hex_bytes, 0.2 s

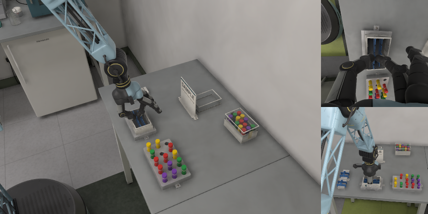R -150 834 849, 14 99 5, 91 -15 39, 0, tips 0 -11 175, 30 94 177, 0 12 178, -30 96 176. Base. Camera 910, -4 68 73, 100 5 0

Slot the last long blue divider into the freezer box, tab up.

800800800800800800FFF8007F3802800800800800800800800800800800800800
